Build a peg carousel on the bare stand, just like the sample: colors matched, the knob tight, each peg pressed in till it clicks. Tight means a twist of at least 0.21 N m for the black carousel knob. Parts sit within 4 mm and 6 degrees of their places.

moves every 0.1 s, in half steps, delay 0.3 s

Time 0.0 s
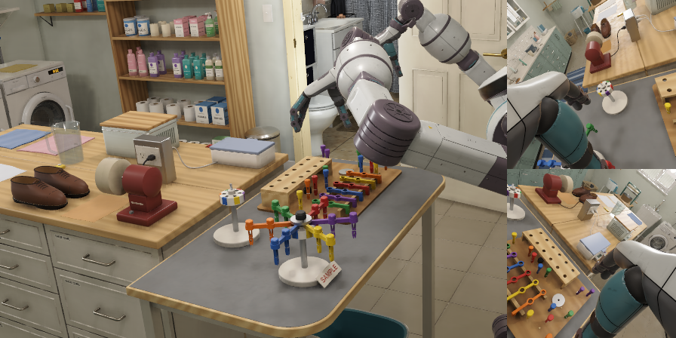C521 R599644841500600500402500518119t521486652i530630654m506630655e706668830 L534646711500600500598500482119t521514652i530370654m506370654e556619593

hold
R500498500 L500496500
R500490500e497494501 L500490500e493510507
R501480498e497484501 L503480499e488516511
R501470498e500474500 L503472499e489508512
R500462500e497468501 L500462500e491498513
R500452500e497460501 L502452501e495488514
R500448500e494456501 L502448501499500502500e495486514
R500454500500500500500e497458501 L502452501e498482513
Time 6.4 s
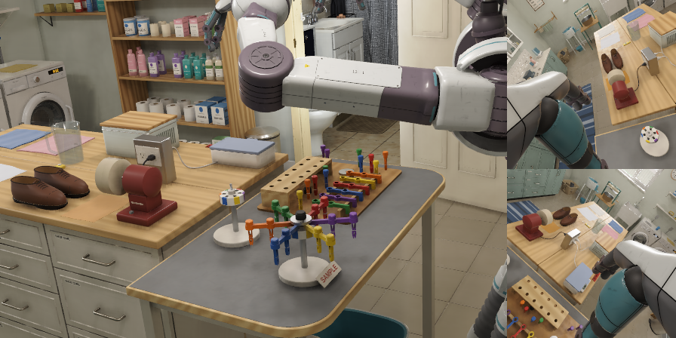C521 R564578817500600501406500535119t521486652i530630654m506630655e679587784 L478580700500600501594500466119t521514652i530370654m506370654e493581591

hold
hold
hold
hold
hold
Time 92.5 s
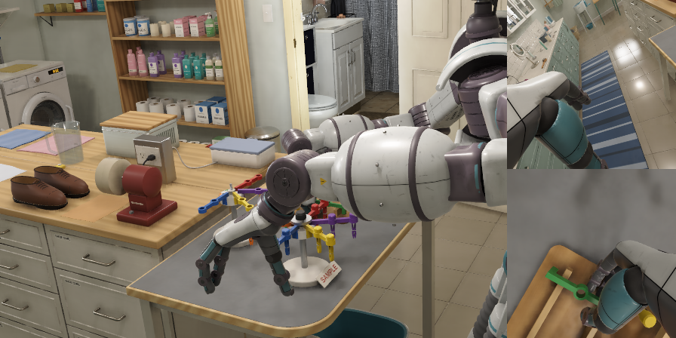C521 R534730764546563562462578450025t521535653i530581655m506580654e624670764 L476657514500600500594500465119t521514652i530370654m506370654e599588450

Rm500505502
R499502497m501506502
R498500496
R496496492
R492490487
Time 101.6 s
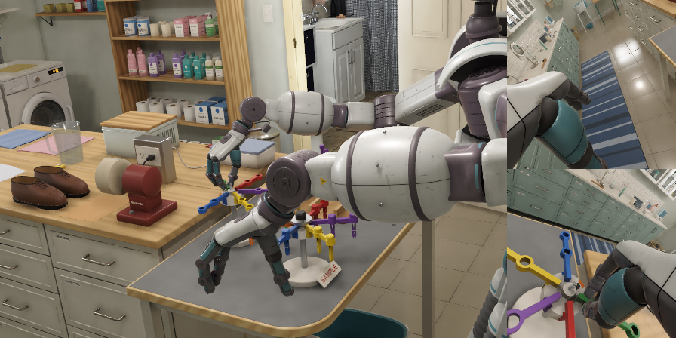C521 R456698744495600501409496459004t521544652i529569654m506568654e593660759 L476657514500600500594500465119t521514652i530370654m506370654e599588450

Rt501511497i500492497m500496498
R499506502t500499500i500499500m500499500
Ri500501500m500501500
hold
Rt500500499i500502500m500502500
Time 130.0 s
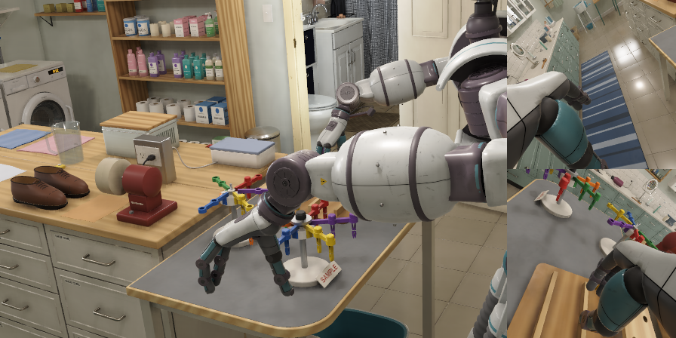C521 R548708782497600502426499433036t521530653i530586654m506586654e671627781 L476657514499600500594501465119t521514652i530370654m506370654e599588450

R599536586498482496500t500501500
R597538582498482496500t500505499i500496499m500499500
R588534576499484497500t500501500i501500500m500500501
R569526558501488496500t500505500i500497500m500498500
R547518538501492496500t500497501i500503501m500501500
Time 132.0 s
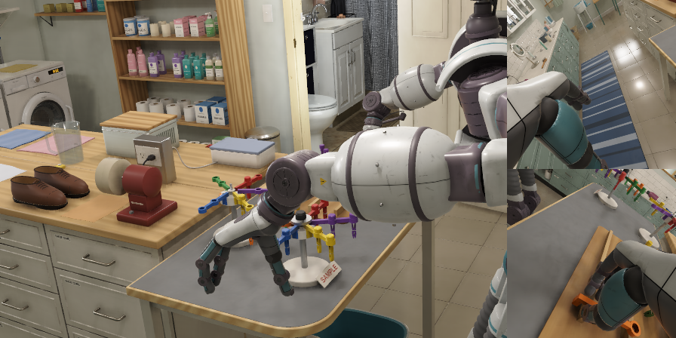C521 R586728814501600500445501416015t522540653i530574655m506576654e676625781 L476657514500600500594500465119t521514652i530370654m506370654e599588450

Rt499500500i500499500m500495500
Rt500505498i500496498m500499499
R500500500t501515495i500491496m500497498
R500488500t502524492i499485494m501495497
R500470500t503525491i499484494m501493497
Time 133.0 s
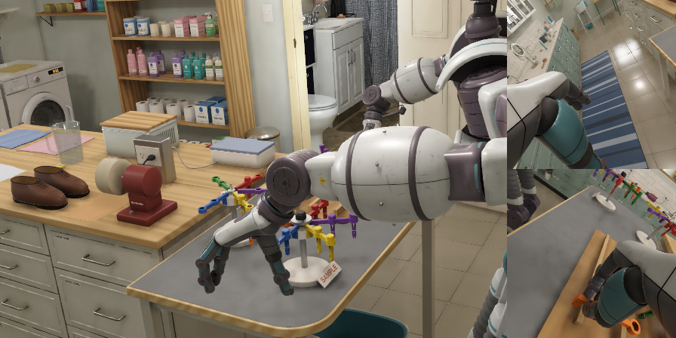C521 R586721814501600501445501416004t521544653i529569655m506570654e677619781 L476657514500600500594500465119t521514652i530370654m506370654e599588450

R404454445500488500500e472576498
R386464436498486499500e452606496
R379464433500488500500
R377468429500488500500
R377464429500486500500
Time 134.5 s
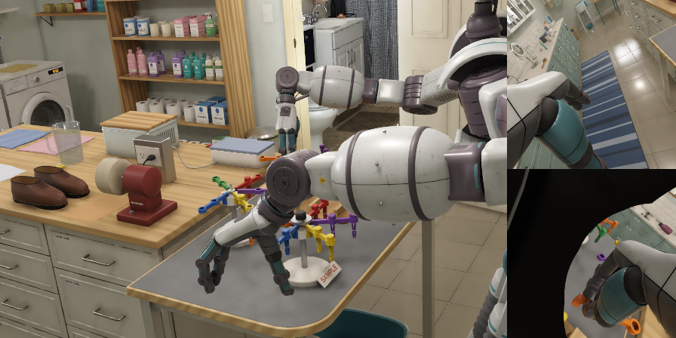C521 R508688769501600500472500404004t522544653i530568655m506570654e621650775 L476657514500600500594500465119t521514652i530370654m506370654e599588450

R379468428501486503500
R379470428501486503500
R379476428502488501500
R381486429502488501500
R394508439502488501500
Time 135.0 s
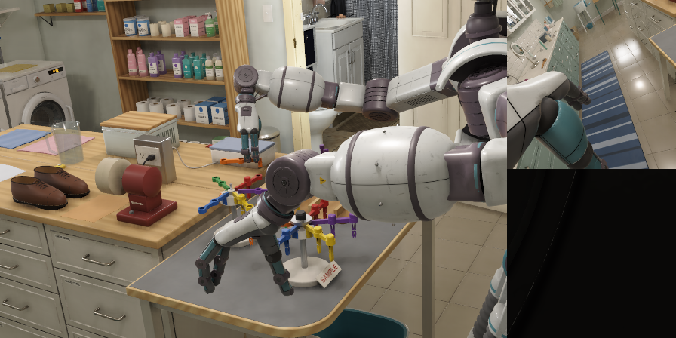C521 R478680751501600500484500401004t522544653i530568655m506570654e586648763 L476657514500600500594500465119t521514652i530370654m506370654e599588450

R415530451502490501500
R448552469
R476562486
R493556500
R501536503501500503500t504524491
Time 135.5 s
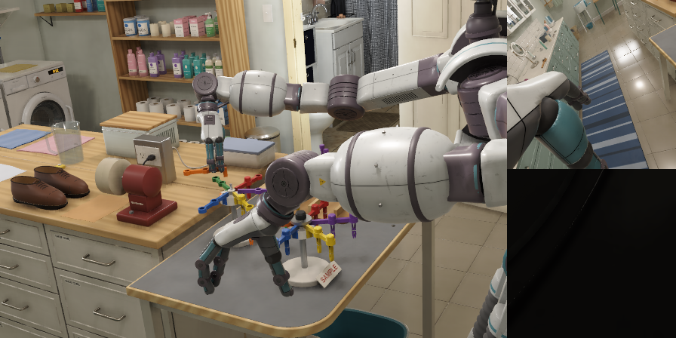C521 R451681736501600500494500400004t522544653i530568655m506570654e556637742 L475658514500600500594500465119t521514652i530370654m506370654e599588450

R501518503
hold
hold
hold
hold
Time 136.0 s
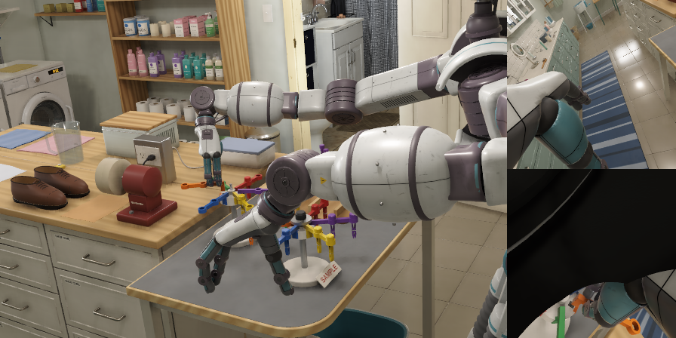C521 R450691735500600500494500400004t522544653i530568655m506570654e553640738 L476657515500600500594500465119t521514652i530370654m506370654e599588450

R502502501500502500500
R502504501499506502500
R503508502497512501500e516510516
R502510504496514499500e519512518
R502510504497512501500e515512513
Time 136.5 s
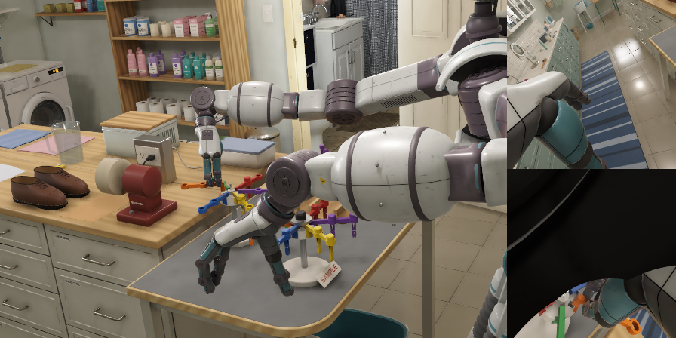C521 R450691735500600500493500400004t522544653i530568655m506570654e553640738 L476657514500600500594500465119t521514652i530370654m506370654e599588450

R503514502497508501500
R500508500
R500512500
R499512497
R500512500
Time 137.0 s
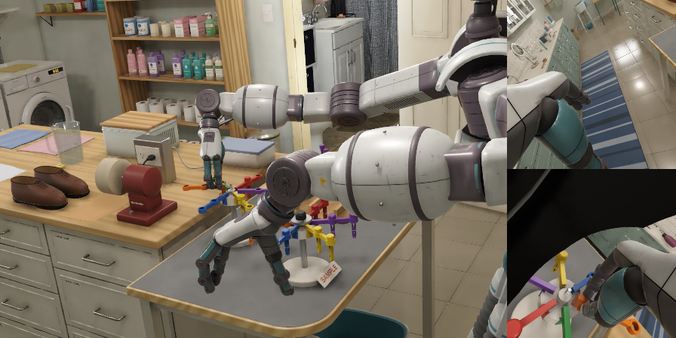C521 R450693736500600498484498401004t522544653i530568655m506570654e557643741 L476657514499600500594500465119t521514652i530370654m506370654e599588450

R500510500
R500512500
R500510500
R500510500
R500510500
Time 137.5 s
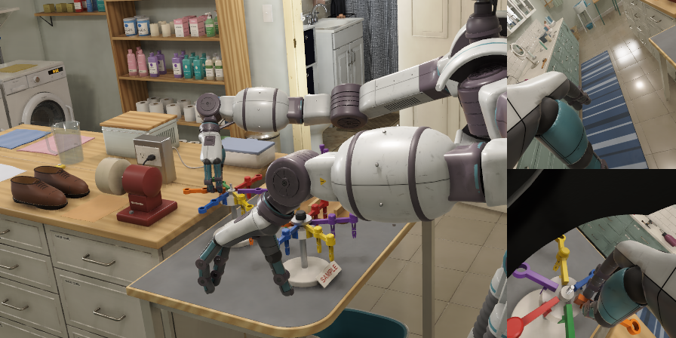C521 R450696736500600498484498401004t522544653i530568655m506570654e557644740 L476657514500600500594500465119t521514652i530370654m506370654e599588450

hold
R500504500
hold
hold
Rt504518494i499488495m500494497
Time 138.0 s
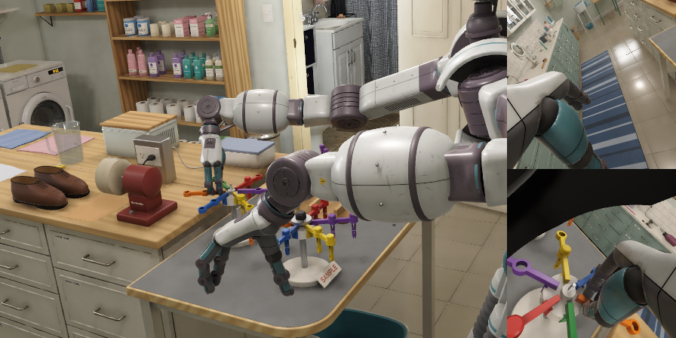C521 R450698735500600498484498401004t522544653i530568655m506570654e557645740 L476657514500600500594500465119t521514652i530370654m506370654e599588450

R500506500t501506498i500496498m500498499
Rt500499500i500501500m500501500
hold
Ri500501500m500501500
Rt500500499i500502500m500501500
Rt500498500i500504501m500503500
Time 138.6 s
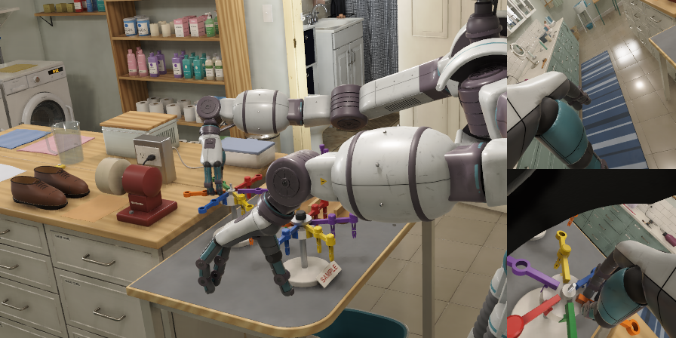C521 R450698735500600498484498401006t522543653i530569654m506570654e557645739 L476657514500600500594500465119t521514652i530370654m506370654e599588450

R502502501t500494500i500511501m500507500
R502494501t500489500i500517500m500510500
R500484500t500488500i500521500m500511500
R499462502t500489500i500516499m500512500
R499446502t500490500i500509500m500511500
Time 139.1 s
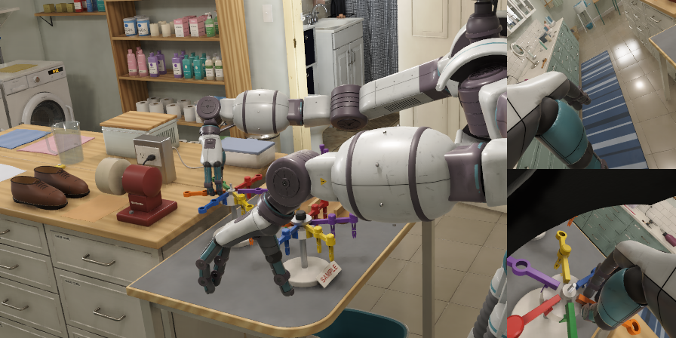C521 R450698735500600498484498401013t521539653i530571654m506574654e557645740 L476657514500600500594500465119t521514652i530370654m506370654e599588450

R500448500t500490500i500506500m500511500
R501464498t500491500i500506501m500510500
R500482500t500495500
hold
hold
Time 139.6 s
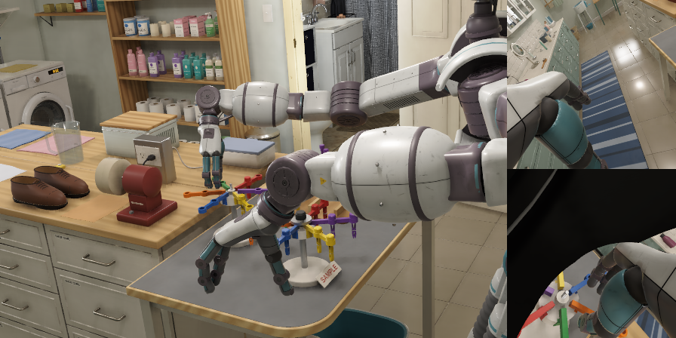C521 R450689736500600498484498401050t521523653i530594654m506592654e557642741 L476657514500600500594500465119t521514652i530370654m506370654e599588450

hold
hold
Rt500497501i499504501m500494498
Rt500487502i496515502m501479487
Rt500478501i493524500m502463465
Rt501477499i493523497m502464449
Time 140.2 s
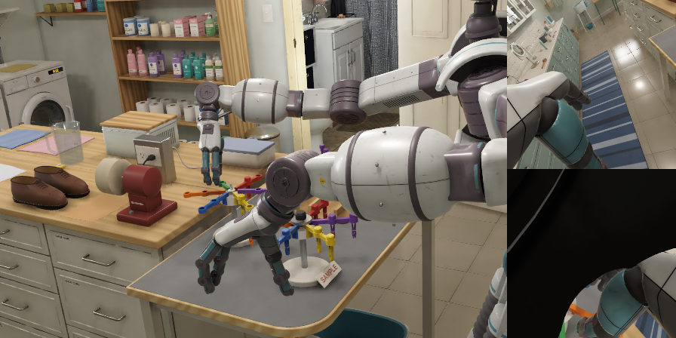C521 R450687736500600498484498401060t521518653i530598655m505599654e557641742 L476657514500600500594500465119t521514652i530370654m506370654e599588450

Rt500481497i495515496m502481458
Rm501493476
Rm500499490
hold
R502502501t500501501i500498501
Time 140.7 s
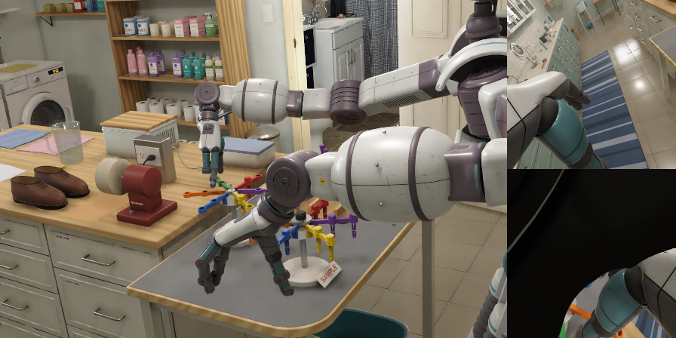C521 R450687736500600498484498401079t521491653i522625654m508556603e557641742 L476657514500600500594500465119t521514652i530370654m506370654e599588450

R514502512500502500500t500505501i500494501
R531504529500506500500t500508501i500491501
R556506556500512500500t500511501i500490500
R577508575500518500500t500512501i500490500e591530568
R593512591500520500500i500490500e607530574
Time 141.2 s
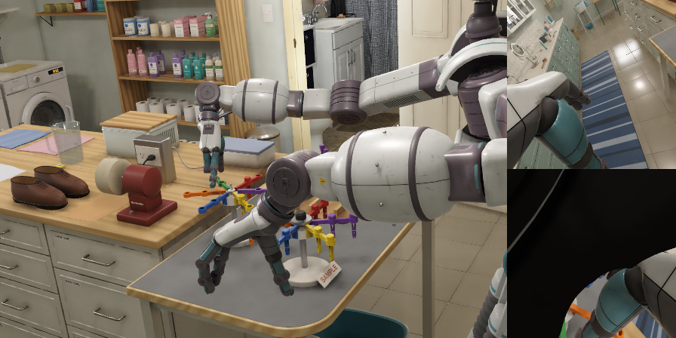C521 R451687736500600498483498401082t521487652i522624654m508555593e558642743 L476657514500600500594500465119t521514652i530370654m506370654e599588450

R599516593500520500500i500490500e610526569
R599522593498520499500t500501498i500490494e610524559
R597524592498520499500t500504499i501490488e607518553
R594528592498520499500t500508500i502490484e606514547
R594530592500520500500t500509498i502491486
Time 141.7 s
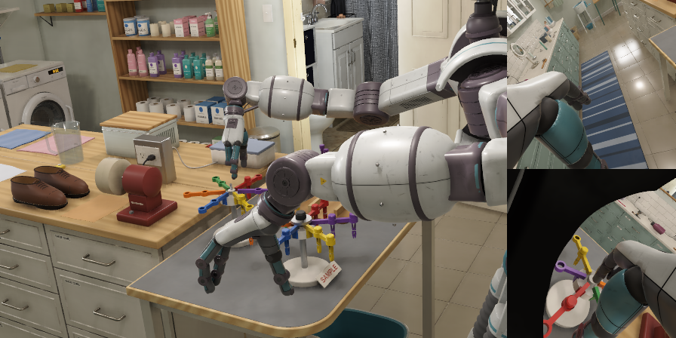C521 R470689755499600499469499405058t521503654i522608655m508555593e581649759 L476657515499600500594500465119t521514652i530370654m506370654e599588450

R596534593500520500500t501510492i502496492
R595538591500520500500t502511485i501497497
R594542589501520498500t502511482
R592546588501520498500t501509487
R592546588500520500500t499502502i500496499m501499499
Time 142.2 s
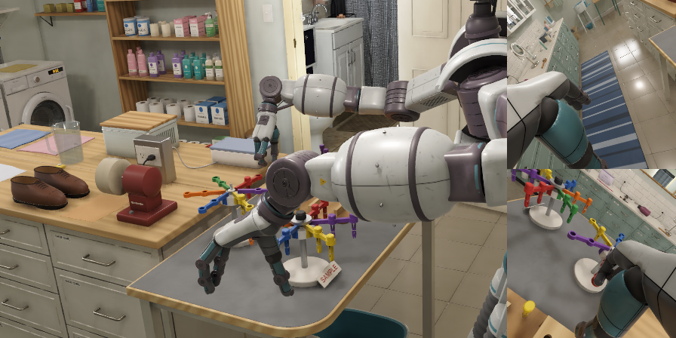C521 R494696778499600499453499412039t522513651i525591635m508555593e608653770 L476657514500600500594500465119t521514652i530370654m506370654e599588450

R594548589500520500500t500498502i500499500m500499500e579490516
R594548589501520498500t501501498e573486514
R592546588501520498500t501503495e566486510
R590546584500518500500t500502499i500497499m500500499e559492507
R582540579502516501500t500501499i500501500m500501500e550492505
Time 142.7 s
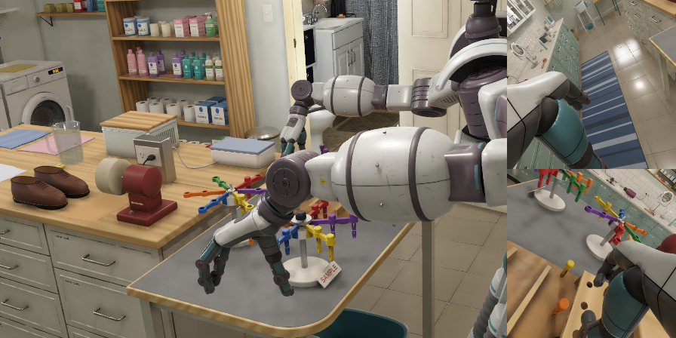C521 R518708801499600499438499422027t523524639i525588634m509554593e630653775 L476657514500600500594500465119t521514652i530370654m506370654e599588450

R563532561501514498500
R541522539501510498500
R521510519
hold
hold
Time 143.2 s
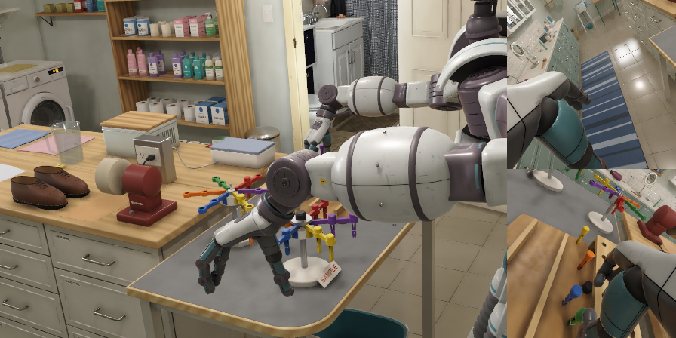C521 R540718822500600499427499432025t524526634i525589635m508555593e644650777 L476657514500600500594500465119t521514652i530370654m506370654e599588450

R498500499
R498502499t500502500i500499501
R498512499t500505500i501495501
R498522499
R498524499t500504500i501494500
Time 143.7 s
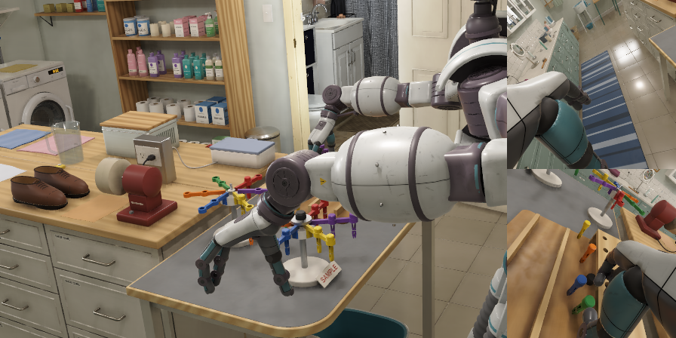C521 R542719824500600500425500434025t524527634i525590635m508555593e645650777 L476657514500600500594500465119t521514652i530370654m506370654e599588450

R499518502i500494500
R499510502i500494500
Rt500502500i501494500
Rt500503500i501494500
Rt500504500i501494500
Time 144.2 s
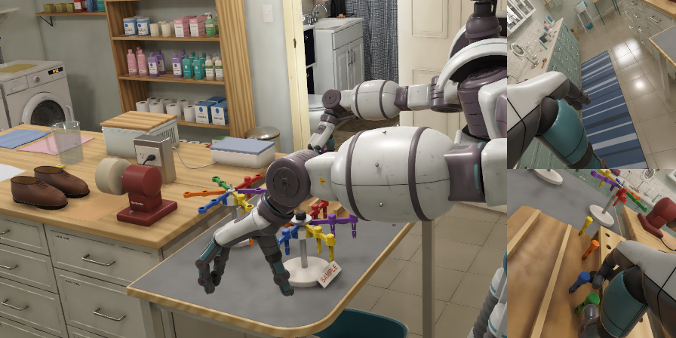C521 R542724824500600500425500434016t524532634i526583636m508555593e643652776 L476657514500600500594500465119t521514652i530370654m506370654e599588450

Rt499504500i500494500
Rt500504500i501494500
Rt500501498i500497498m500500499
Rt501504497i501495496m501499496
Rt501508496i501493495
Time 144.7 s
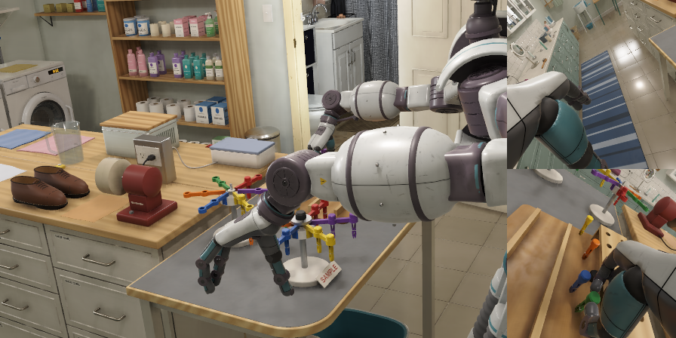C521 R542724824500600500425500434008t524536634i527574636m508555593e643652776 L476657514500600500594500465119t521514652i530370654m506370654e599588450

R500498500m500500496
R500486500t501509498i502492497m500500496
R500470500m500500496
R500444500t501508497m500500496
R500426500
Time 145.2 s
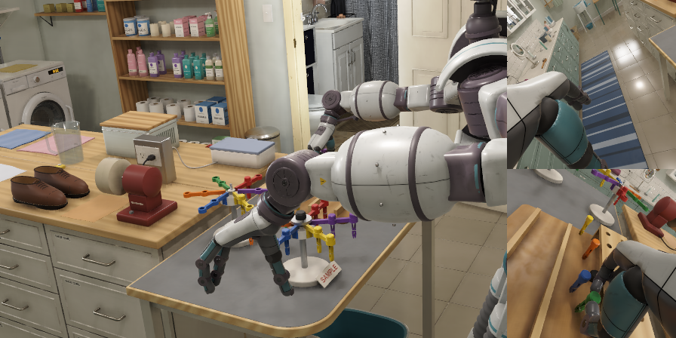C521 R542724824500600500425500434006t524537633i527573635m509554589e643652776 L476657514500600500594500465119t521514652i530370654m506370654e599588450

R493416495500502500500i501491496m500500496
R483418486e510466514
R457428468498504499500m500500496
R431442449498508499500
R405458429500510500500m500501498
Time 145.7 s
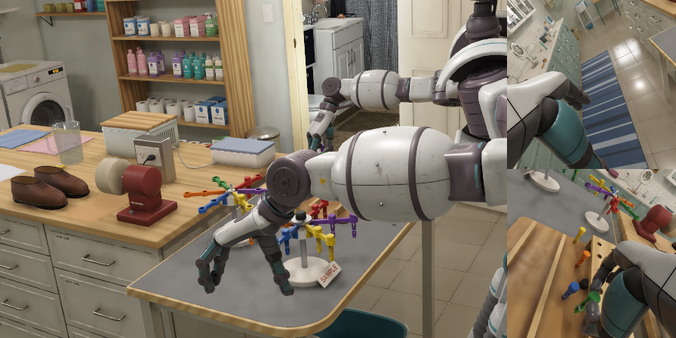C521 R541710824500600500425500434006t524537633i528573636m509554583e647647779 L476657514500600500594500465119t521514652i530370654m506370654e599588450

R394464421500510500500
R388468415500510500500
R387468414499512502500
R388468415499512502500
R388468415500512500500e425510485
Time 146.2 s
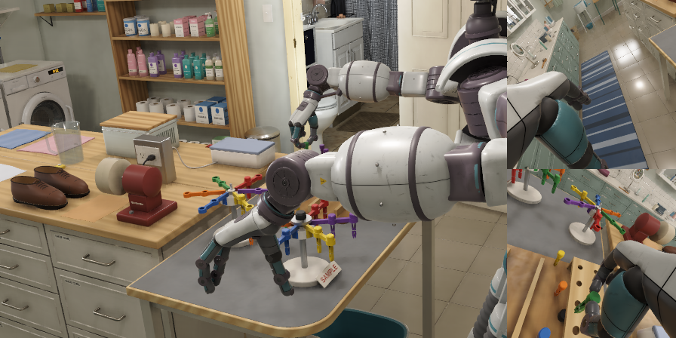C521 R523696810501600500421501439006t524537633i528572636m509555579e640646779 L476657514500600500594500465119t521514652i530370654m506370654e599588450

R388466415502510501500
R388466415501510503500
R388470415501512503500
R388468415502512501500
R388468415502512501500
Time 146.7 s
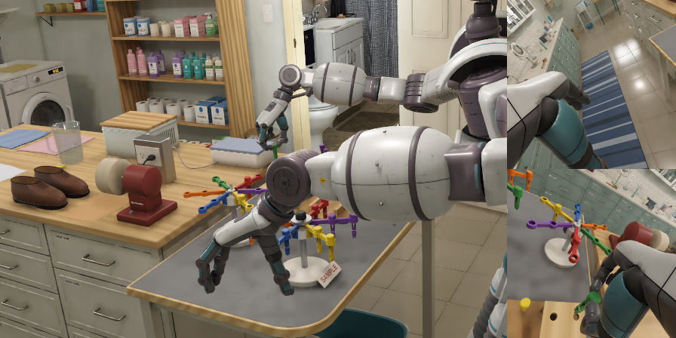C521 R495687788501600500415501447006t524537633i528572636m509555579e620649775 L476657514500600500594500465119t521514652i530370654m506370654e599588450

R388472415500512500500
R392482417499510502500
R400492423501510503500
R425502440502508501500
R451506461502506501500e460494477
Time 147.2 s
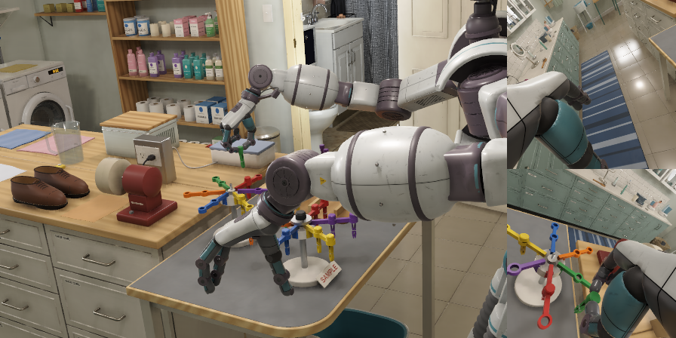C521 R466680767501600500410501457006t524537633i528572636m509555579e595650767 L476657514500600500594500465119t521514652i530370654m506370654e599588450

R477506484
hold
hold
hold
R507506505497500505500
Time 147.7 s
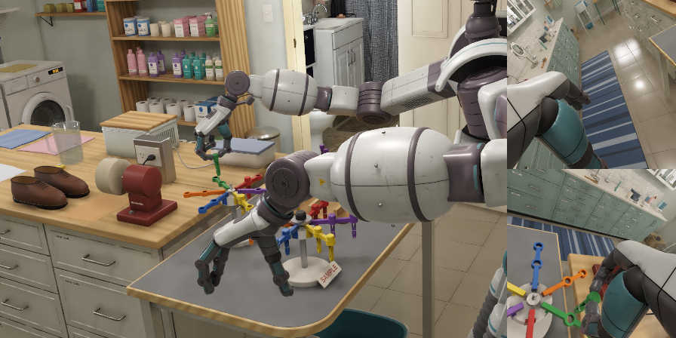C521 R449679753501600500407501462006t524537633i528572636m509555579e580649758 L475657514500600500594500465119t521514652i530370654m506370654e599588450

R511514508494500508500t502508498m500501500
R516524511494500508500
R515530510494500508500
R510540507
R504550501
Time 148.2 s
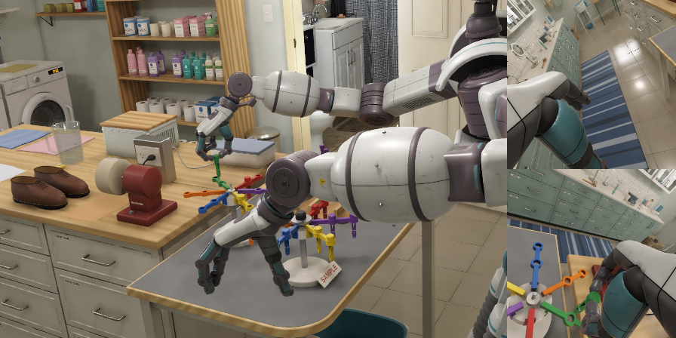C521 R450681754498600498407497462006t524537633i528572636m509555579e583651759 L476658514500600500594500465119t521514652i530370654m506370654e599588450

R501556496
R499558497
R499546497
R500528500
hold
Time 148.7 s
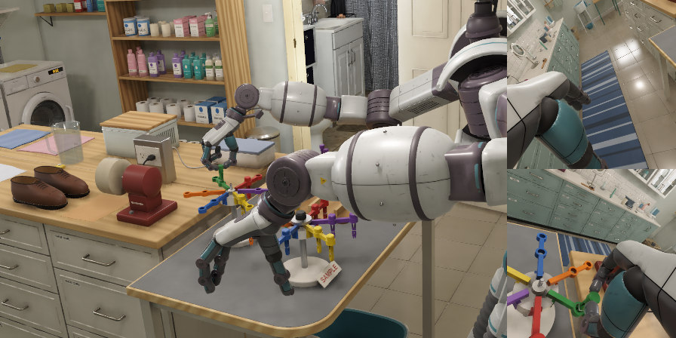C521 R452691755494600496408493462007t524537633i528572636m509556579e588657759 L476657514500600500594500465119t521514652i530370654m506370654e599588450

R502504501
hold
hold
Rt501504499i500496498
R500502500t500499500i500499500
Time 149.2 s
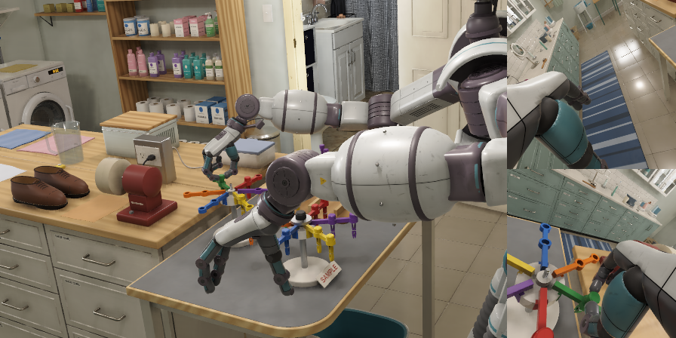C521 R452698755494600496408493462007t524537633i528572636m509556579e588659757 L476657514500600500594500465119t521514652i530370654m506370654e599588450

Ri500501500
hold
Rt500499499i500501499
hold
Rt500495500i500505499m500500501
